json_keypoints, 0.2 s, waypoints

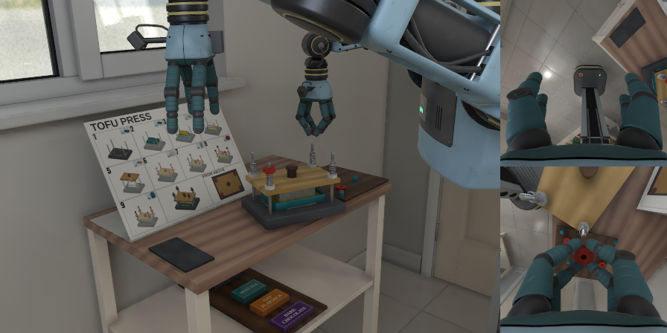R 295 -456 193, 0 0 -100, 89 -45 0, 4, tips 19 -10 131, 19 10 131, -19 10 131, -19 -9 131. L 495 86 347, 0 0 -100, 0 -100 0, 112, tips 19 66 131, 19 -66 131, -19 -66 131, -19 66 131. Base. Camera 335 778 489, 11 -95 -31, -99 -10 -3
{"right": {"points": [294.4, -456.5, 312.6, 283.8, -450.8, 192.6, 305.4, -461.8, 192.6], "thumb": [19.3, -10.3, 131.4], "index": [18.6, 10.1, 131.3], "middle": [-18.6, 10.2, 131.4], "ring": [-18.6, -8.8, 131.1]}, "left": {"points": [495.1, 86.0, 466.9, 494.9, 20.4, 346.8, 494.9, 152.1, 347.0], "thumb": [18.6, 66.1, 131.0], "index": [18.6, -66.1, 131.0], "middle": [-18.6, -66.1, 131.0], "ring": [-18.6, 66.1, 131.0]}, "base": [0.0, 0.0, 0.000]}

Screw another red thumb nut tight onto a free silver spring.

{"right": {"points": [301.5, -442.4, 305.6, 292.9, -438.1, 185.6, 310.8, -447.1, 185.6], "thumb": [19.0, -6.2, 130.0], "index": [18.6, 4.1, 129.1], "middle": [-18.6, 4.1, 129.1], "ring": [-18.6, -4.4, 128.9]}, "left": {"points": [495.4, 86.3, 466.6, 495.2, 20.6, 346.6, 495.3, 152.3, 346.7]}, "base": [0.3, 0.3, 0.000]}
